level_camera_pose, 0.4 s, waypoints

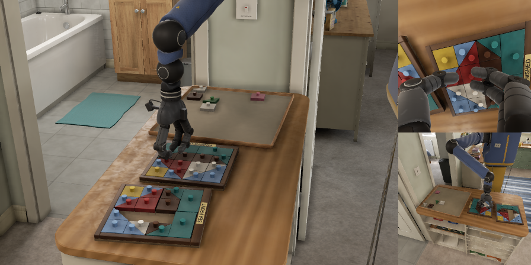R -92 717 1418, -1 100 -1, 50 1 87, 22, tips 0 -23 159, 15 22 160, -15 22 160. Base. Camera 777, -1 42 91, 100 2 0
R477679604499600499550501587022t500500500i500500500m500500500 B500500500

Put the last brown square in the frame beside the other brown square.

R481680644499600500556501583022i500501500
